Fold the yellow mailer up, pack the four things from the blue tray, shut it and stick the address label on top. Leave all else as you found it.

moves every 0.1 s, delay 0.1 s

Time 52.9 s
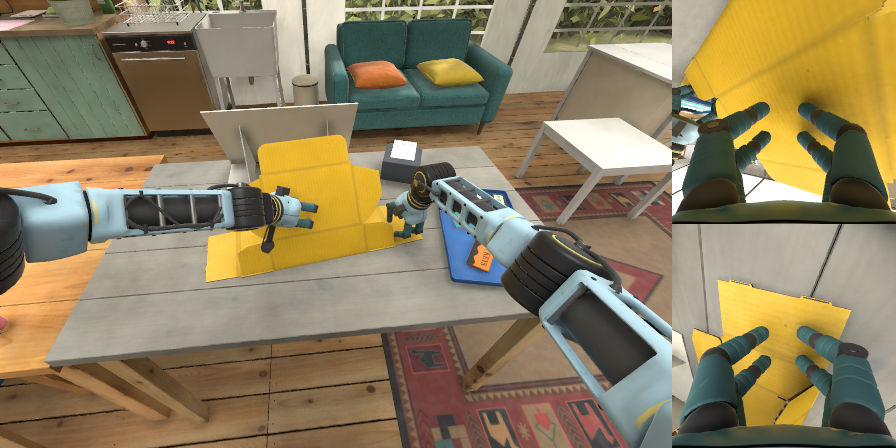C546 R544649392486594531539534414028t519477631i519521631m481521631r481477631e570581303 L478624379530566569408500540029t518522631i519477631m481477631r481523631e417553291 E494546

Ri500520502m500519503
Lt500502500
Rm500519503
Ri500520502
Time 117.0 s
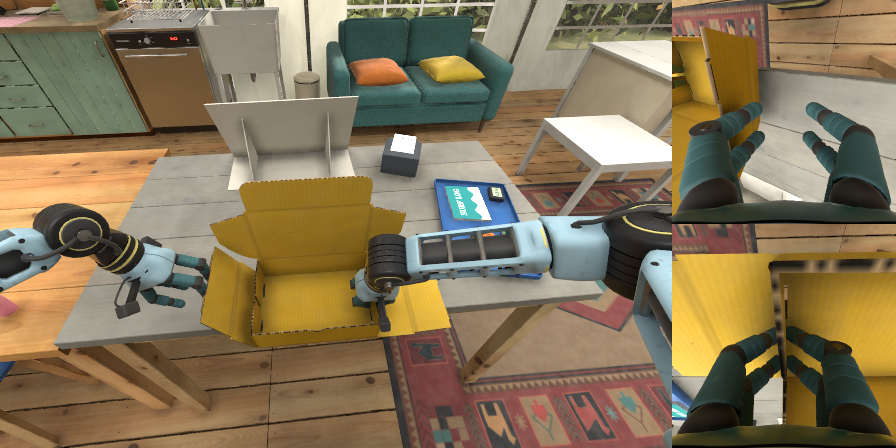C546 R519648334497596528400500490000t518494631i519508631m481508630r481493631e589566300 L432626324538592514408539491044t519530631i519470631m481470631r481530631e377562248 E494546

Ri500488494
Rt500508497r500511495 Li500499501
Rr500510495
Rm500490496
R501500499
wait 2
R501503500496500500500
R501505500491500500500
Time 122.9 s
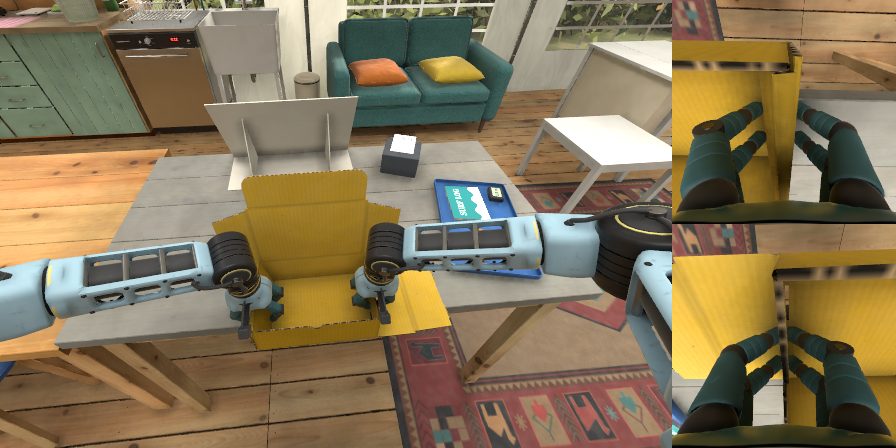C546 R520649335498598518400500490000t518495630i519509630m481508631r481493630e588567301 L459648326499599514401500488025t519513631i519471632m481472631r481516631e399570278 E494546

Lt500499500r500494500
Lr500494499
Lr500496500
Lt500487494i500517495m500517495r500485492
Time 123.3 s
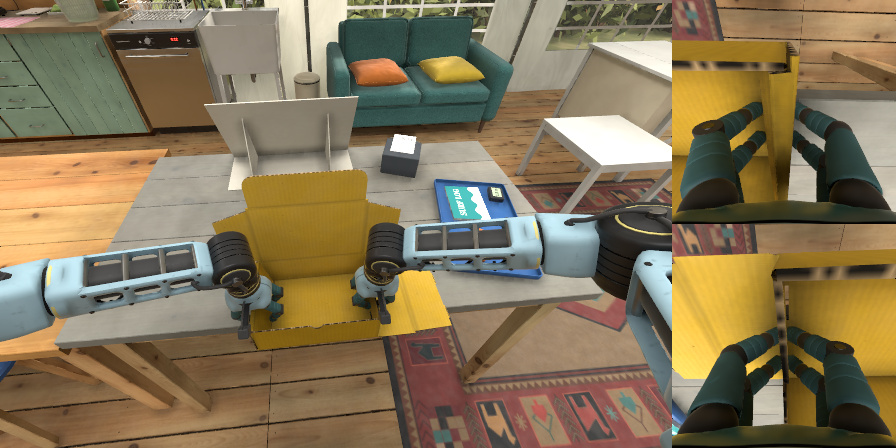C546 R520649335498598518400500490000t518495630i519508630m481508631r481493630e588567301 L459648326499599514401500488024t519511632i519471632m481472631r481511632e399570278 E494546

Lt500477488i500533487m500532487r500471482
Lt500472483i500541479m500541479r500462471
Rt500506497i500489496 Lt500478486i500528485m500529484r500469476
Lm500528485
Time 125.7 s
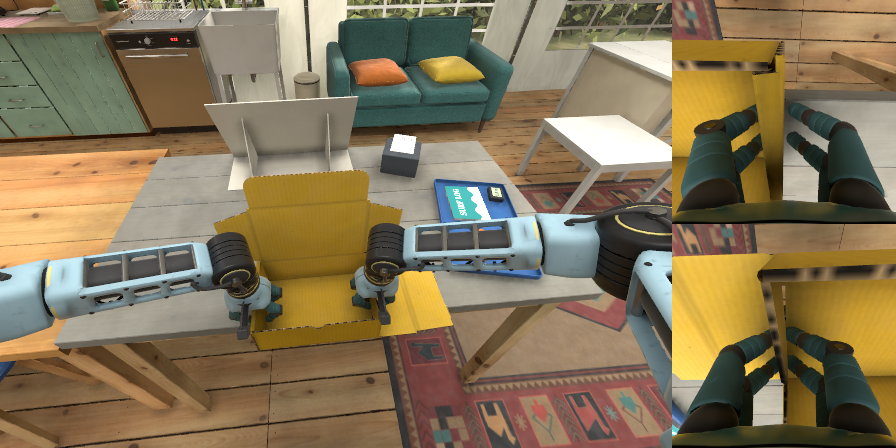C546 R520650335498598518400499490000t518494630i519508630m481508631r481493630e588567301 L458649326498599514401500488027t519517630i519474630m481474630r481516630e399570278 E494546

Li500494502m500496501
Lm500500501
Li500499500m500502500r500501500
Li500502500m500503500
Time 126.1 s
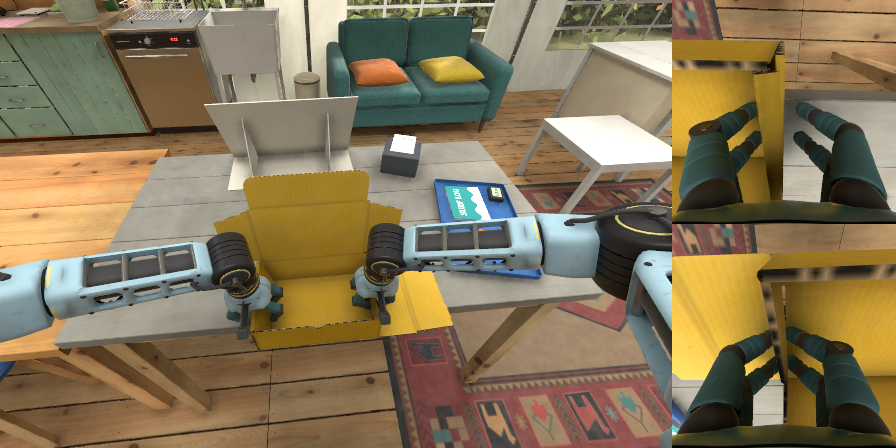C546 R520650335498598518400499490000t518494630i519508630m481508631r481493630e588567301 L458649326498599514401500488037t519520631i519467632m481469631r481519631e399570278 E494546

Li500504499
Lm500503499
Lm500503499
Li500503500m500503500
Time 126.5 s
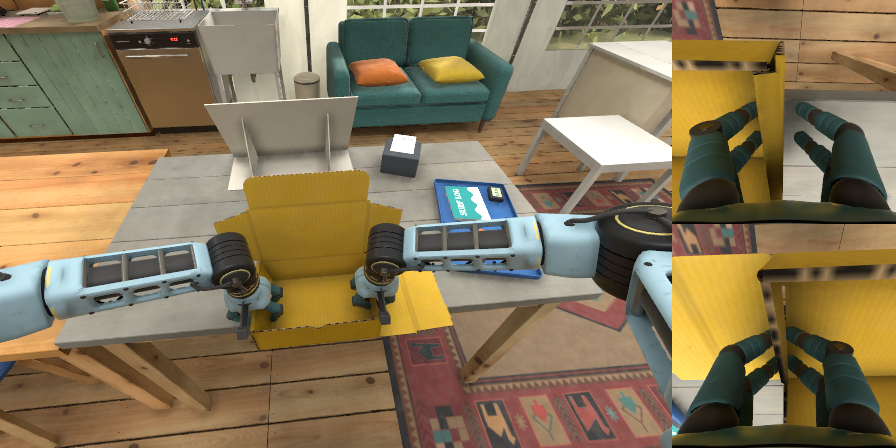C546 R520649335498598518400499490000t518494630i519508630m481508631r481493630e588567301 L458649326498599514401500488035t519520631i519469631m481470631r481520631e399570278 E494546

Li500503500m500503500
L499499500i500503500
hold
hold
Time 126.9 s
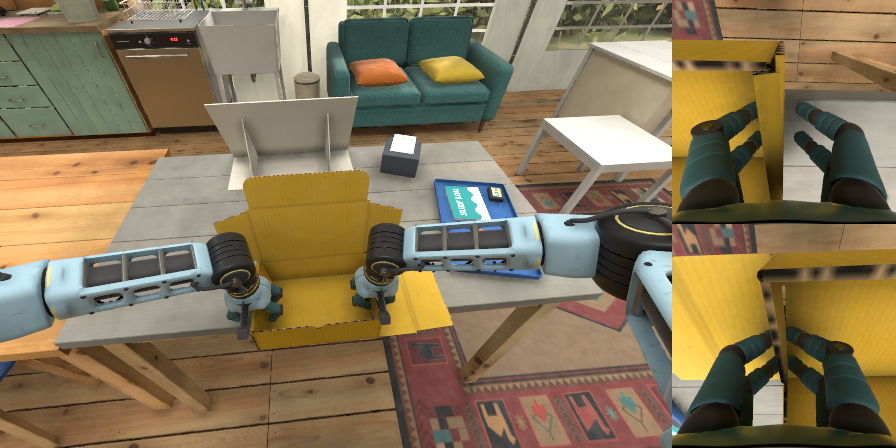C546 R520649335498598518400499490000t518494630i519508630m481508631r481493630e588567301 L458649326498599514401500488033t519520631i519471631m481472631r481520631e399570278 E494546

Li500502500
hold
hold
L502489499510500501500t500497499i500506499m500506499r500496499
L503479498519500502500t500488496i500519495m500519495r500482494
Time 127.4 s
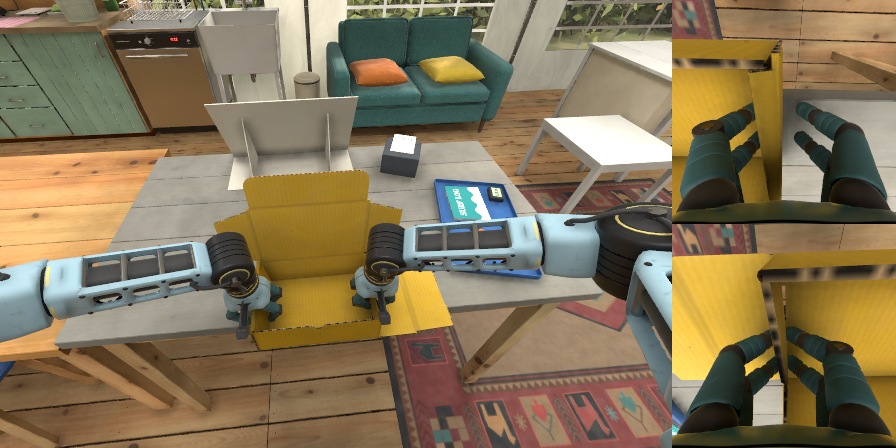C546 R520649335498598518400499490000t518494630i519508630m481508631r481493630e588567301 L458648326498599516401500488031t519519631i519472631m481472631r481519631e398570277 E494546

L504471497527501503500t500479491i500533487m500533487r500469485e484510482
L503469497529501503500t500478488i500536481m500536481r500467479e485532472
L501469498530500503500t500490495i500520490m500521490r500482490e488546466
Ri500489496 L499471499529499503500t500507504i500499502m500500501r500504503e492545466
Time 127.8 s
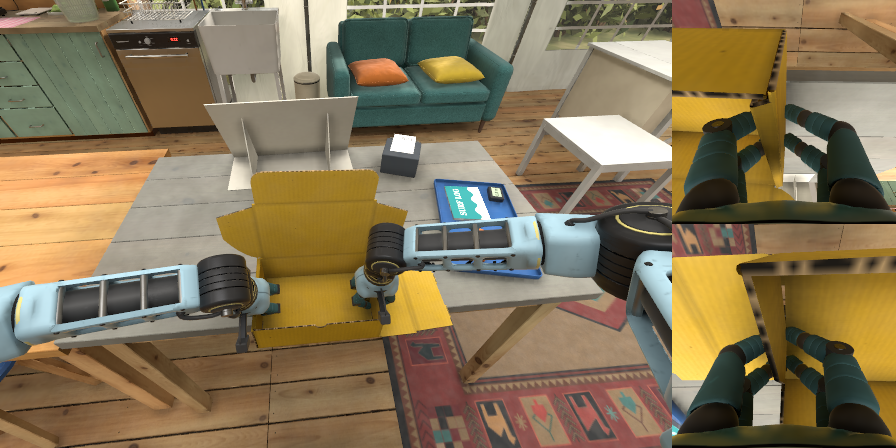C546 R519649335497598518400499490000t518494630i519508630m481508630r481493630e588567301 L460638325495589545401500489003t519506625i519487627m481485628r481505626e393577270 E494546

L497478500522499503500t500497501i500514496m500517494r500490496e495530476
Lt500487494i500528485m500533481r500478486
L496495500506499501500t500482489i500534479m500538476r500473480
Li500532480r500475481
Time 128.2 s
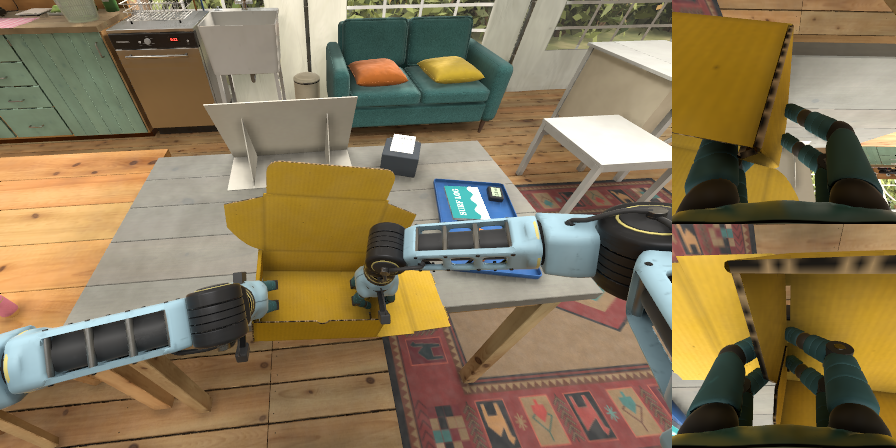C546 R519649335497598518400499490000t518493630i519507629m481508630r481493630e588567301 L459633326493580560401500489003t519506627i519487628m481483630r481502626e392585264 E494546

L497502500t500484491r500476482
L497506500
L497509500
L497510500
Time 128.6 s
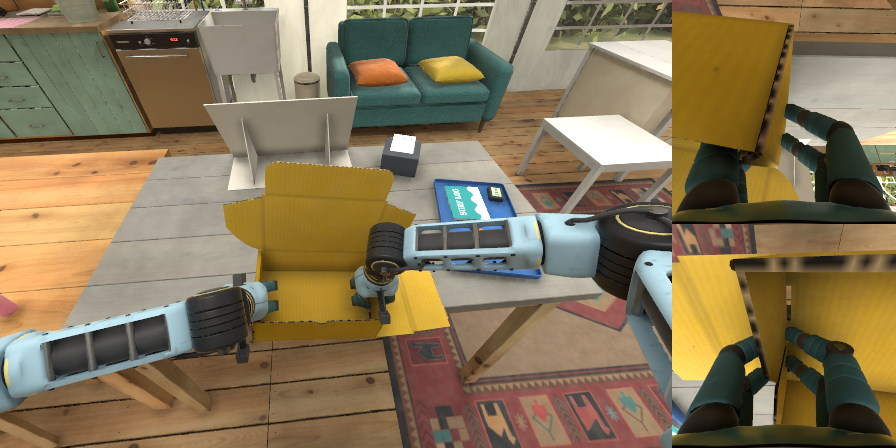C546 R519649335497598518400499490000t518493630i519507629m481508630r481493630e588567301 L459634326493579561401500488003t519506627i519487628m481484630r481502626e392585264 E494546

L498507500
hold
hold
hold
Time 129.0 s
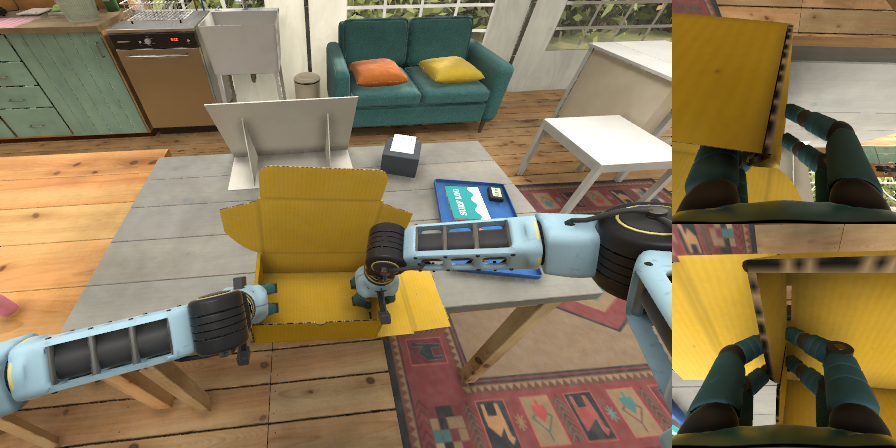C546 R520649335498598518400499490000t518493630i519507629m481508630r481493630e588567301 L459636326493579561401500488003t519506627i519487628m481484630r481503627e392586264 E494546

hold
L500503500
L500505500
L500507500r500474481
L500507500
L501508500e501507496
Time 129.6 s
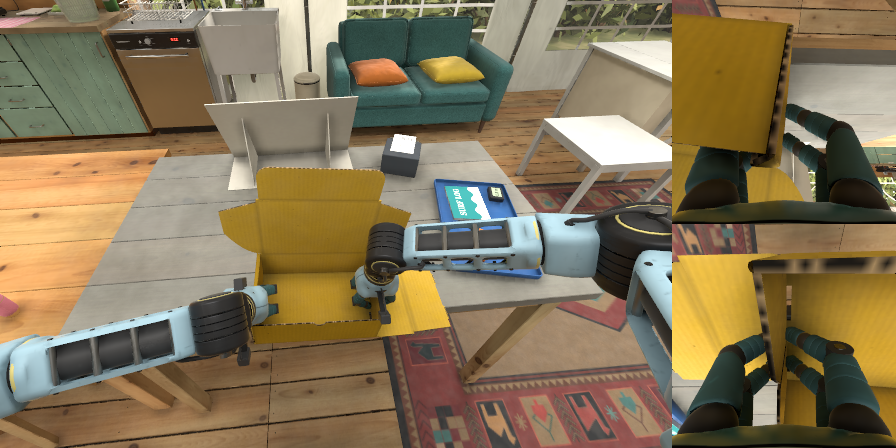C546 R520649335498598518400500490000t518493630i519507629m481508630r481493630e588567301 L459637326493579561401500488003t519506627i519488628m481485630r481504627e393587263 E494546

L501508500m500534477r500473479
L501507499
L502507499
L502507500
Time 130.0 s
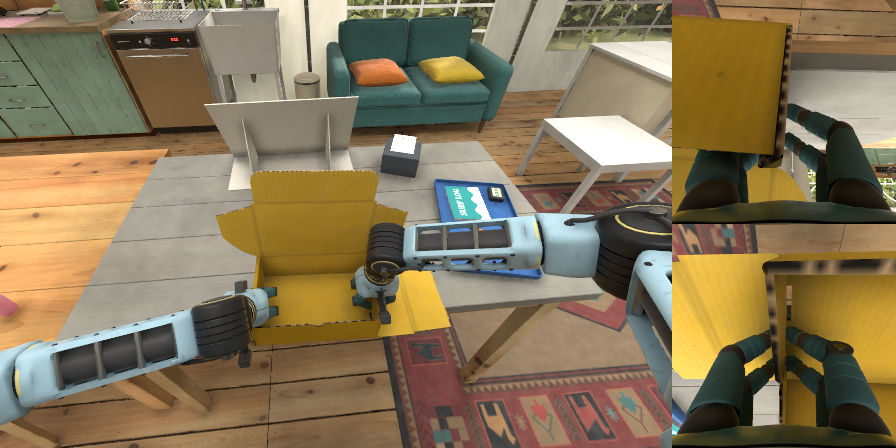C546 R520649335498598518400500490000t518493630i519507630m481508631r481493630e588567301 L458640326493579561401500488003t519507627i519488628m481486630r481505628e393588262 E494546

L502507500i500530481m500533478r500471477
L502507500500501500500
L503507500
L503507500499501500500
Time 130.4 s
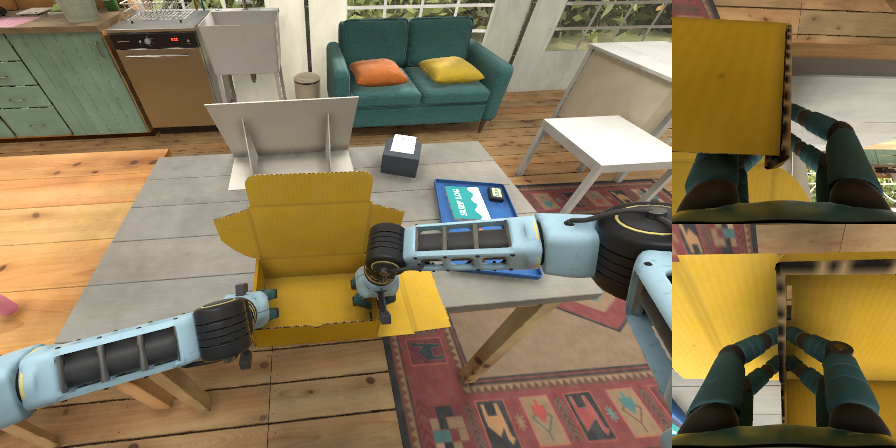C546 R520649335498598518400500490000t518493630i519508630m481508631r481493630e588567301 L458642326493579561401501488003t519507627i519488628m481487630r481506628e394589262 E494546

L503507500
L503506500t500483490i500529482m500531479r500469476
hold
R501500500500500500500 L501500500500500500500
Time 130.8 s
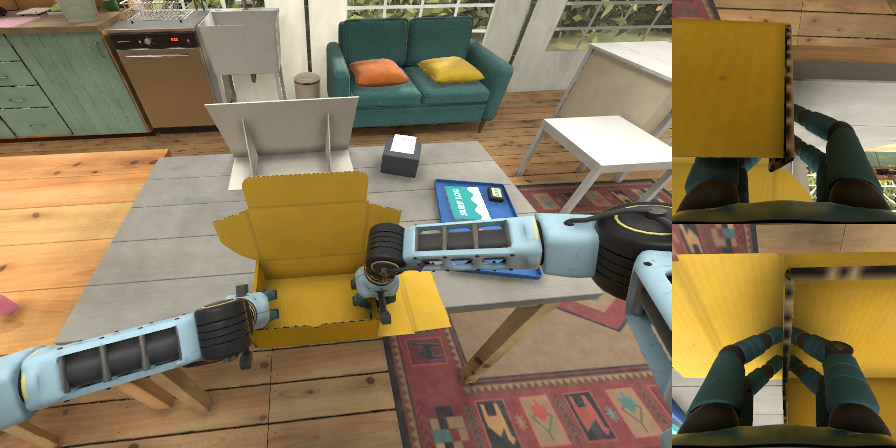C546 R520650335498598518400500490000t518494630i519508630m481508631r481493630e588567301 L458644327493579560401501488002t519507627i519488628m481487630r481506628e394589262 E494546

L502501501
L502501501500501501500
hold
Ri500488495r500510496
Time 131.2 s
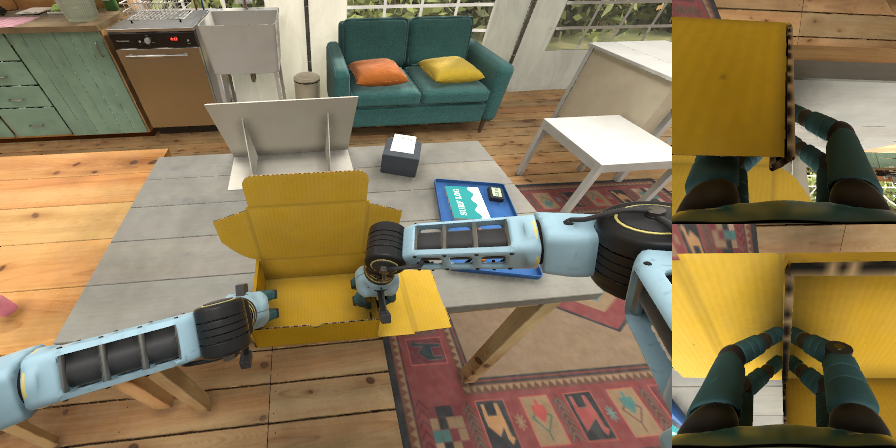C546 R520649335499598517400500490000t518493630i519507630m481508631r481493630e588567301 L458643327493580560401501488003t519507627i519488628m481487630r481506628e393589261 E494546

hold
L500500499500500500500
hold
Li500529483m500531480r500469475
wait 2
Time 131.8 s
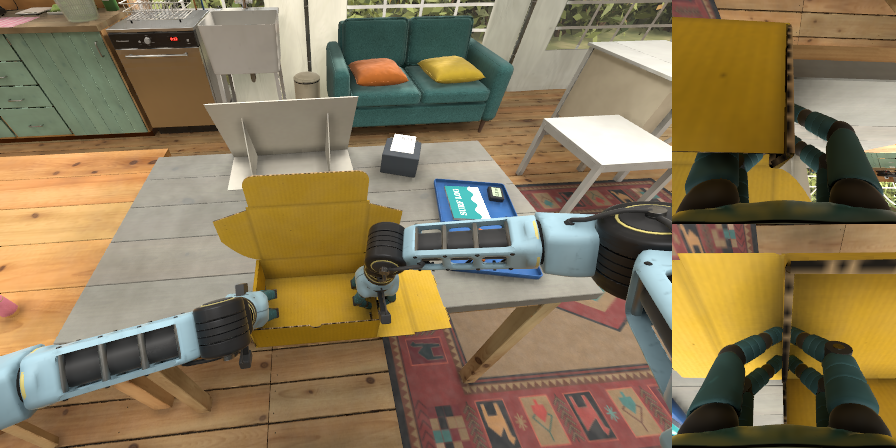C546 R520649334498598518400500490000t518493630i519507630m481508631r481493631e588567301 L458643327494580560401501488003t519507627i519488628m481487630r481506628e393589261 E494546

Lt500491496i500515493m500517492r500483490
L501500500t500501500i500500499m500501500r500500501
Lt500502500i500498500m500498500r500502500
Lt500504500i500497500m500496500r500504500
Lt500512502i500489502m500490500r500514501
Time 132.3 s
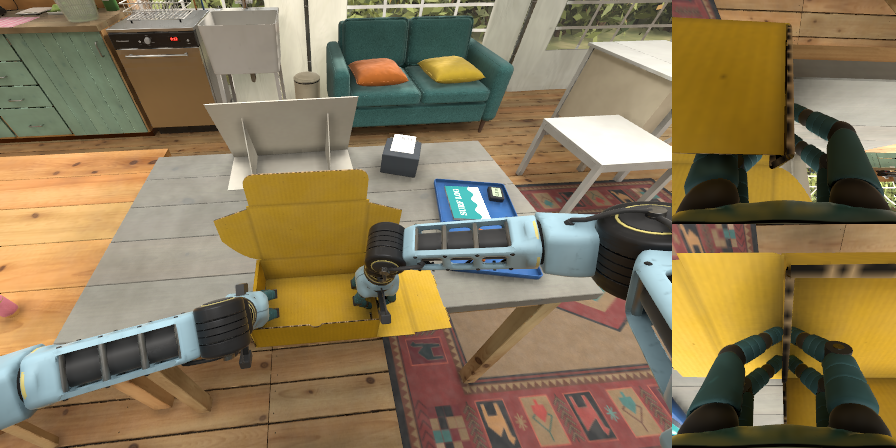C546 R520649334498598518400500490000t518493630i519507630m481508631r481493631e588567301 L458643327493580560401501488007t519510628i519486628m481485630r481508628e393589261 E494546

Lt500517502i500484502m500487500r500519501
Lt500513502i500483502m500491500r500516502
Li500486501r500508501
Li500490501r500503501
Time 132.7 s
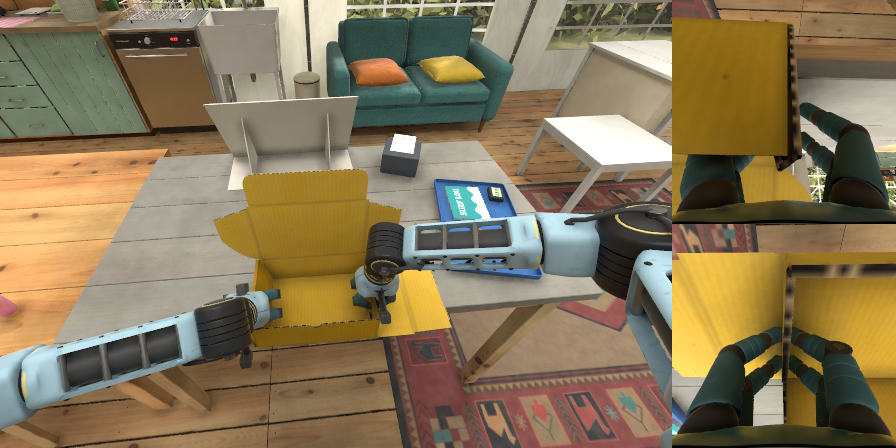C546 R520649334498598518400500490000t518493630i519507630m481508631r481493631e588567301 L458643327493580560401501488040t519525630i519469630m481473630r481525630e393589261 E494546

Lt500501501m500500501
L500502500495501500500i500498501
L500506501486501500500i500503500
L501509502478502499500i500507500
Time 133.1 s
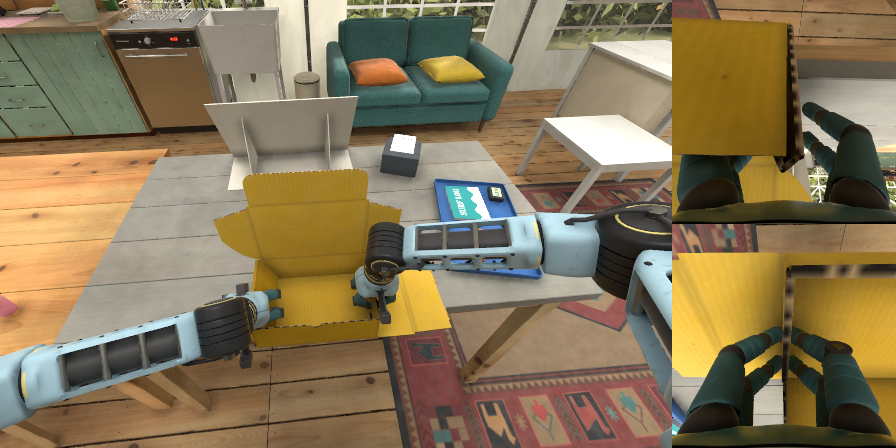C546 R520649335498598518400500490000t518493630i519507630m481508631r481493631e588567301 L458644327494581558401501488049t519527631i519461631m481472631r481527631e394589262 E494546

L501510503473502498500i500507500
Ri500487494 L502509503471502497500
L501509503470501497500i500504500m500502500
L501507502475501498500t500495500i500499500m500501500r500496501
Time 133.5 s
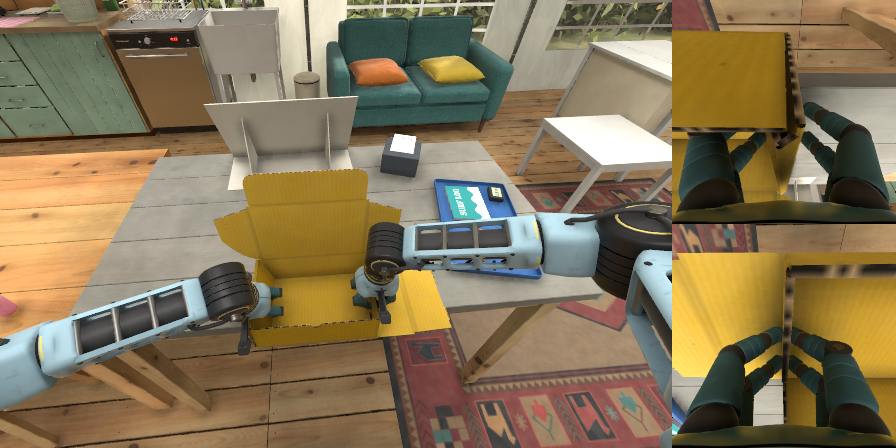C546 R520649334498598518400500490000t518493630i519507630m481508631r481493631e588567301 L458648327496595531400499490043t519527631i519468631m481472631r481527631e398588268 E494546

hold
Lt500494500r500495501
Lt500494500r500494500
Lt500494500r500494500
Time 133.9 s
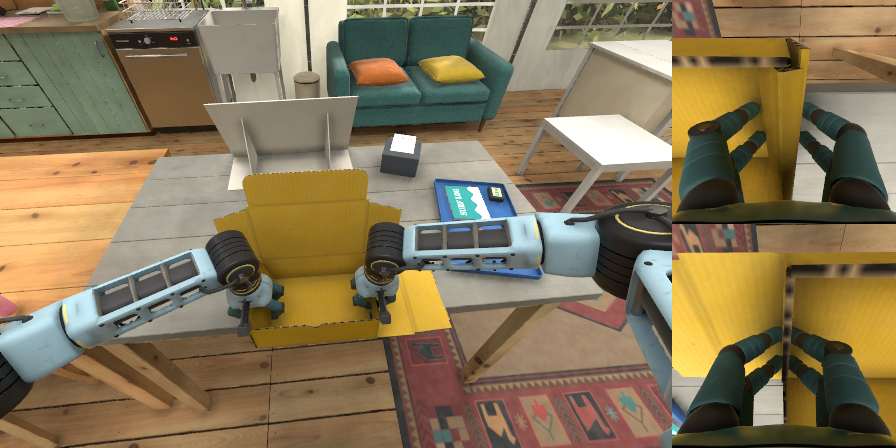C546 R520649334498598518400500490000t518493630i519507630m481508631r481493631e588567301 L459649327498599514400499491038t519521631i519467631m481472632r481523632e401588271 E494546

L500500499t500494500r500494500
Lt500494500r500494500
Lt500494500r500494500
Lt500494500r500494500
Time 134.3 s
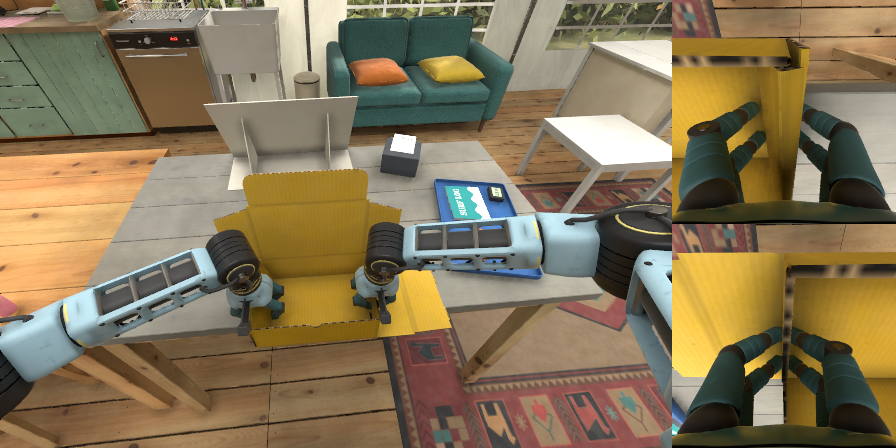C546 R520649334498598518400500490000t518493630i519507630m481508631r481493631e588567301 L459649327498599514400499491030t519513631i519467631m481472632r481515632e401588271 E494546

Lt500499500r500494500
Lr500494500
Lt500493497i500509499m500510498r500491496
Lt500482492i500526493m500527491r500477487
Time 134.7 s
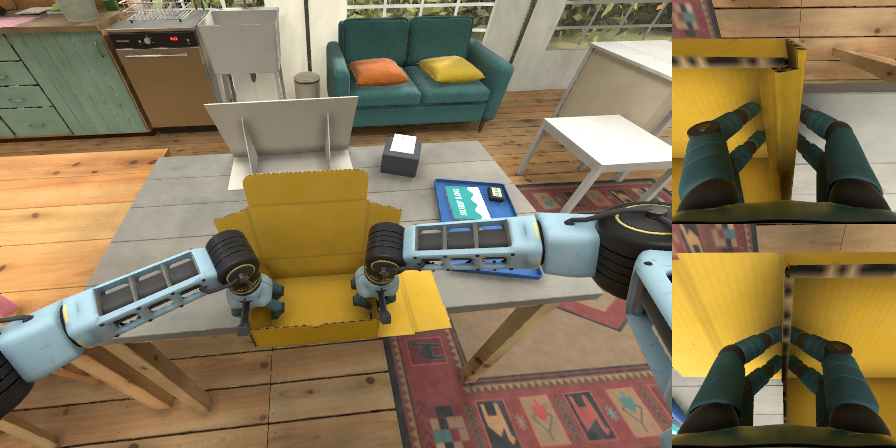C546 R520649334498598518400500490000t518493630i519507630m481508631r481493631e588567301 L459649327498599514400499491029t519512632i519467631m481472632r481511632e401588271 E494546

Lt500474485i500540484m500540481r500465475
Lt500477485i500535483m500536480r500467474
Lt500482488i500525488m500531483r500471478
L501499499500500499500
Lr500472478
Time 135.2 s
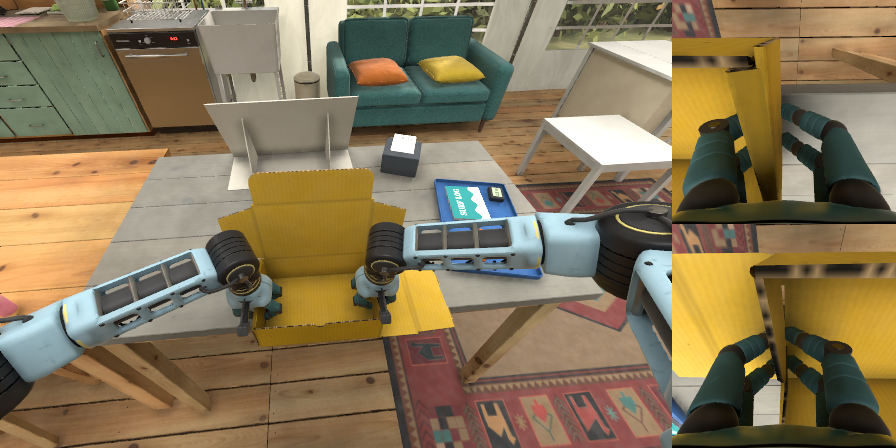C546 R520649334498598518400500490000t518493631i519507630m481508631r481493631e588567301 L459649327498599514400499491003t519502628i519483628m481483629r481502628e401588271 E494546

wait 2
Lt500491495i500513495m500517493r500484491
Lt500501500i500501500m500499500r500500501
Lt500502500i500498500m500498500r500502500
Lt500504500i500496500m500496500r500504500
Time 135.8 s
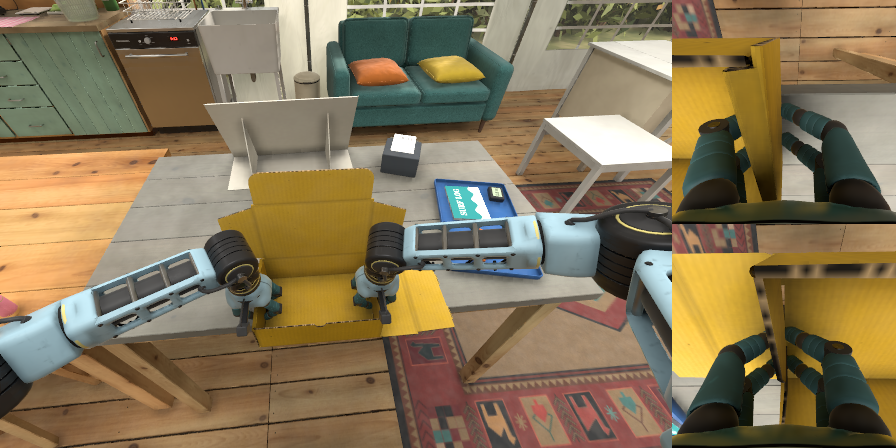C546 R520649334498598518400500490000t518493631i519507630m481508631r481493631e588567301 L459649327499599514400500491006t519504628i519482629m481482629r481504629e401588271 E494546

Lt500511501i500493501m500494501r500511500
Rt500507498m500490496 Lt500515502i500491502m500492501r500515501
Li500490502m500492501
Lt500506501i500491501m500493501r500507501
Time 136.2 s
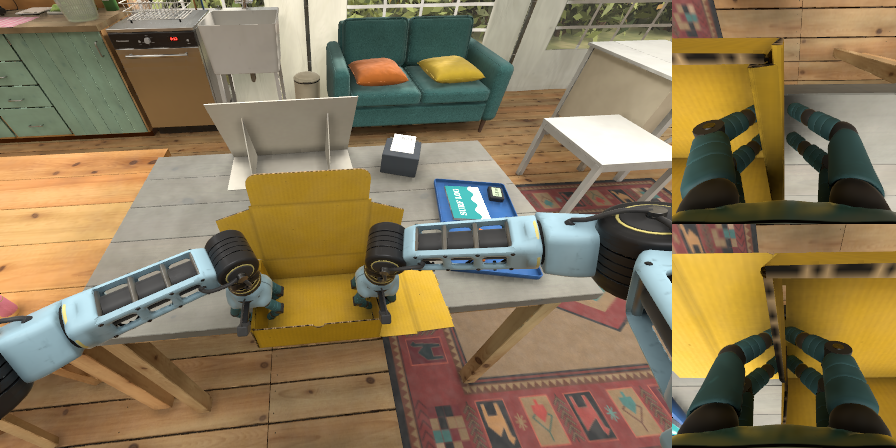C546 R520649334498598518400500490000t518493631i519507630m481508631r481493631e588567301 L459649327499599514400500491027t519516630i519473630m481475630r481516630e401588271 E494546

Li500493501m500494501r500502501
Lt500500501i500499501
Li500503501m500499501r500500501
Li500504500
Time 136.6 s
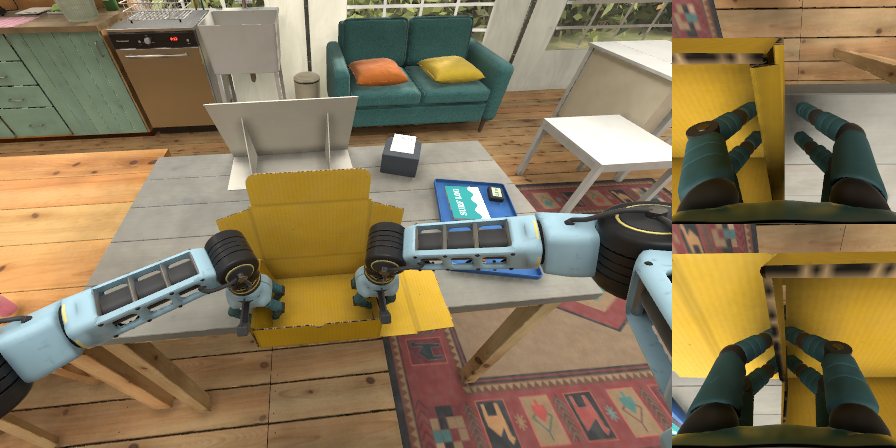C546 R520649334498598518400500490000t518493631i519507630m481508631r481493631e588567301 L459649327499599514400500491037t519520631i519466631m481468631r481520631e401588271 E494546

Lm500503500
Li500504499m500507499
Lm500509499
L500496499504500501500t500498499m500503499r500498499
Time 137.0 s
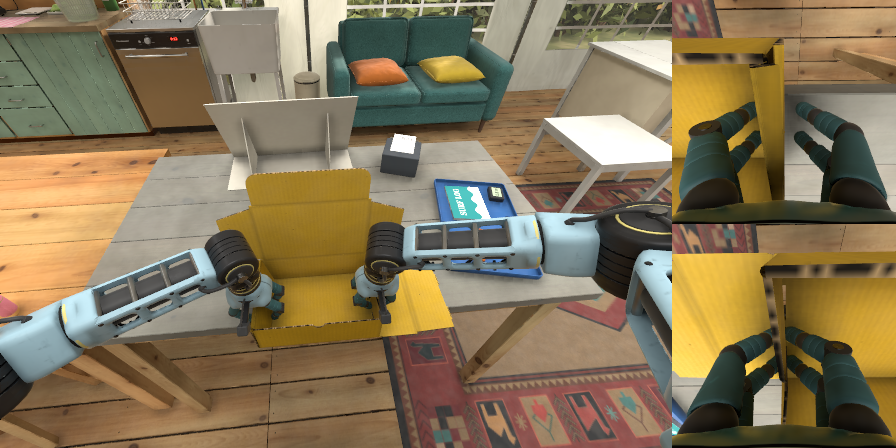C546 R520649334498598518400500490000t518493631i519507630m481508631r481493631e588567301 L459649327499599514400500491035t519520631i519469631m481471631r481520631e401588271 E494546

L500487499512500502500t500490497i500514497m500514497r500485495
L500477498521500502500t500481492i500528491m500528490r500472487
L500471497527500502500t500476488i500539482m500538481r500464478
L500469497530500502500t500486492i500526488m500526487r500478486e482493485
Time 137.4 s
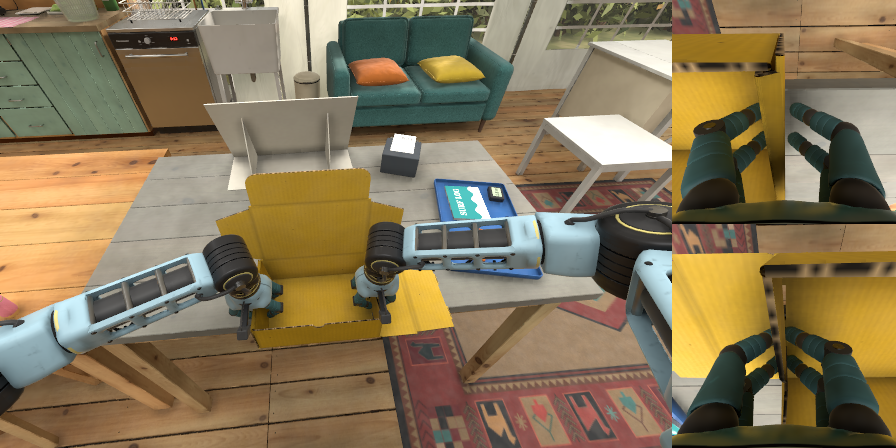C546 R520649334498598518400500490000t518493631i519507630m481508631r481493631e588567301 L459645327497596528400499491005t519506626i519485628m481485628r481505626e397587268 E494546

L500469498530500503500t500514506i500497504m500497503r500515505
L500473499527500502500t500505504i500503501m500506499r500501502
L501482499518500501500t500492498i500517494m500521491r500485493
Lt500478488i500532481m500535479r500468479
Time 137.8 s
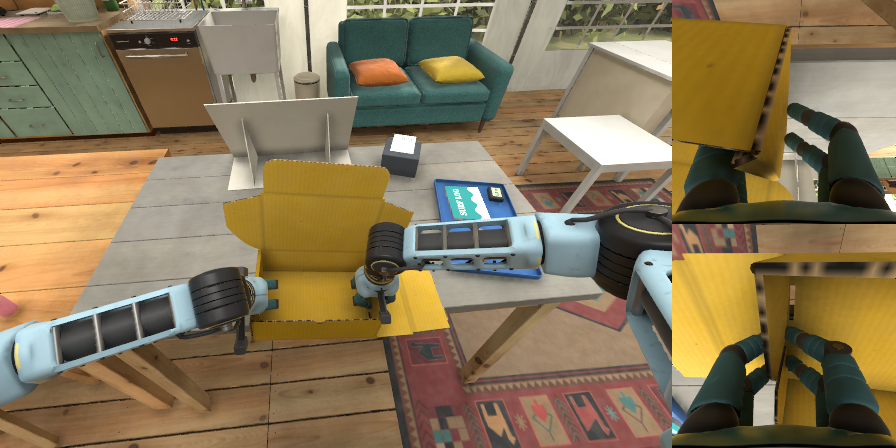C546 R520649334498598518400500490000t519493631i519507630m481508631r481493631e588567301 L459635327494582557400499491009t519511629i519486629m481484630r481508628e392585264 E494546

Lt500480488i500530481m500534478
L499500499m500535477
L499504499501500500500
L499507499t500482490r500474481
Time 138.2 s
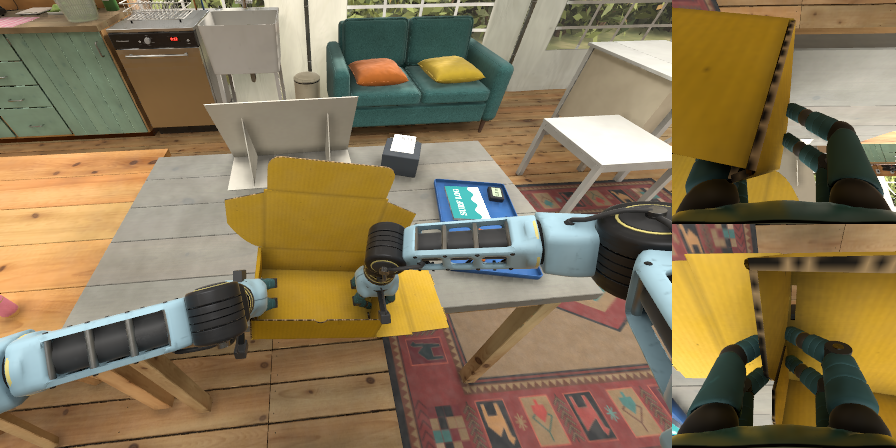C546 R520649334498598518400500490000t519493631i519507630m481508631r481493631e588567301 L459634327494579561400499491003t519508628i519489628m481485630r481504627e392586263 E494546

L500509499i500529481
L500508499
Rm501491496r501510496 L501506499
Lr500472479
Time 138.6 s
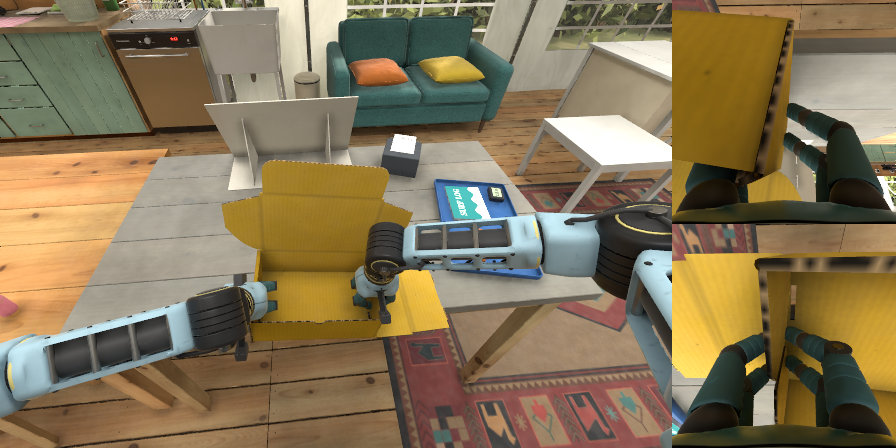C546 R520649335498598518400500490000t519493631i519507630m481508631r481493631e588567301 L459636327494579561400499491003t519508628i519489628m481487629r481505627e393587262 E494546

hold
hold
hold
L502501499
L502504499
